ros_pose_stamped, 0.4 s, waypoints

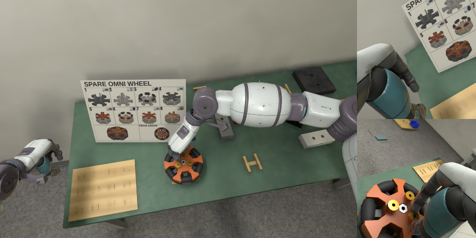R 696 45 886, -1 4 -100, -31 95 4, 4, tips 16 41 153, 28 75 155, 9 56 87. L 781 469 990, 0 0 -100, -97 24 0, 14, tips 21 -34 153, 23 -82 155, 8 -54 93. Base. Camera 396 148 1687, 48 -16 -86, -36 -93 -3
right_pose: {position: {x: 0.6958, y: 0.0451, z: 0.8859}, orientation: {x: 0.155, y: -0.988, z: -0.018, w: 0.000}}
right_gripper: {position: 0.0038}
right_thumb: {thumb_x: 0.0161, thumb_y: 0.0410, thumb_z: 0.1531}
right_index: {index_x: 0.0282, index_y: 0.0748, index_z: 0.1552}
right_middle: {middle_x: 0.0088, middle_y: 0.0556, middle_z: 0.0874}
left_pose: {position: {x: 0.7807, y: 0.4690, z: 0.9896}, orientation: {x: 0.618, y: -0.786, z: 0.003, w: 0.000}}
left_gripper: {position: 0.0137}
left_thumb: {thumb_x: 0.0214, thumb_y: -0.0341, thumb_z: 0.1529}
left_index: {index_x: 0.0229, index_y: -0.0818, index_z: 0.1545}
left_middle: {middle_x: 0.0083, middle_y: -0.0544, middle_z: 0.0930}
base: {forward: 0.0000, left: 0.0000, turn_left: 0.000}

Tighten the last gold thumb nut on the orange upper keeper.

right_pose: {position: {x: 0.6955, y: 0.0450, z: 0.8862}, orientation: {x: 0.155, y: -0.988, z: -0.018, w: 0.000}}
right_gripper: {position: 0.0081}
right_thumb: {thumb_x: 0.0215, thumb_y: 0.0366, thumb_z: 0.1533}
right_index: {index_x: 0.0237, index_y: 0.0790, index_z: 0.1554}
right_middle: {middle_x: 0.0088, middle_y: 0.0555, middle_z: 0.0875}
left_pose: {position: {x: 0.7806, y: 0.4689, z: 0.9898}, orientation: {x: 0.618, y: -0.786, z: 0.003, w: 0.000}}
left_gripper: {position: 0.0138}
left_thumb: {thumb_x: 0.0212, thumb_y: -0.0339, thumb_z: 0.1529}
left_index: {index_x: 0.0226, index_y: -0.0817, index_z: 0.1545}
left_middle: {middle_x: 0.0082, middle_y: -0.0544, middle_z: 0.0931}
base: {forward: -0.0001, left: 0.0000, turn_left: 0.000}
